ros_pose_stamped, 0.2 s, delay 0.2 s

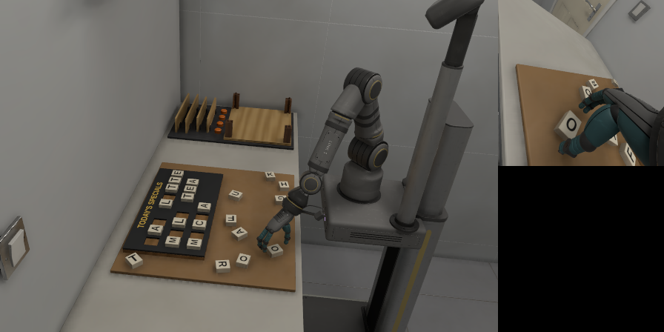R 336 270 45, 0 0 -100, 85 53 0, 64, tips 13 1 104, 18 77 105, 3 78 105. Base. Camera 394 1312 939, 3 -86 -52, -100 -7 6
pose: {position: {x: 0.3356, y: 0.2705, z: 0.0455}, orientation: {x: -0.485, y: -0.875, z: 0.000, w: 0.001}}
gripper: {position: 0.0641}
thumb: {thumb_x: 0.0127, thumb_y: 0.0007, thumb_z: 0.1043}
index: {index_x: 0.0175, index_y: 0.0773, index_z: 0.1051}
middle: {middle_x: 0.0034, middle_y: 0.0775, middle_z: 0.1051}
base: {forward: 0.0000, left: 0.0000, turn_left: 0.000}

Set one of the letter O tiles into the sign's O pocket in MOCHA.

pose: {position: {x: 0.3351, y: 0.2697, z: 0.0285}, orientation: {x: -0.488, y: -0.873, z: 0.000, w: 0.001}}
gripper: {position: 0.0349}
thumb: {thumb_x: 0.0128, thumb_y: 0.0170, thumb_z: 0.1043}
index: {index_x: 0.0175, index_y: 0.0617, index_z: 0.1052}
middle: {middle_x: 0.0035, middle_y: 0.0627, middle_z: 0.1051}
base: {forward: 0.0001, left: 0.0001, turn_left: 0.000}
